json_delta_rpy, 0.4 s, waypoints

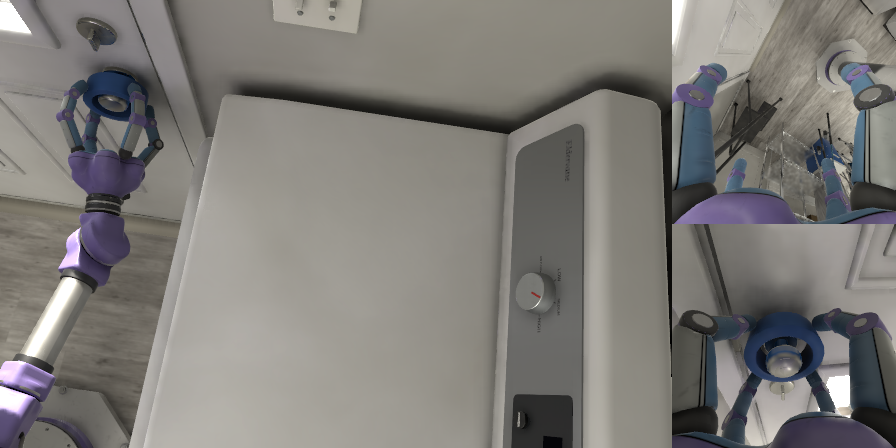R 787 -119 872, 95 29 12, -28 65 70, 109, tips 0 -65 178, 65 1 179, 0 64 179, -63 1 179. L 444 406 1171, 0 0 -100, 0 -100 0, 195, tips 0 110 179, 110 0 179, 0 -110 179, -110 0 179. Camera 363 -623 1876, 32 4 -95, 32 -95 6

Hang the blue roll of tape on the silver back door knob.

{"right": {"position": {"x": -2.3, "y": -1.1, "z": -2.4}, "rotation": {"roll": 0.5, "pitch": -0.3, "yaw": 0.2}, "grip": 0.84, "thumb": {"thumb_x": 0.0, "thumb_y": -27.0, "thumb_z": 1.3}, "index": {"index_x": 28.0, "index_y": -0.5, "index_z": 0.2}, "middle": {"middle_x": 0.0, "middle_y": 28.8, "middle_z": -0.9}, "ring": {"ring_x": -29.2, "ring_y": -1.0, "ring_z": 0.2}}, "left": {"position": {"x": 0.1, "y": 0.0, "z": 0.0}}}
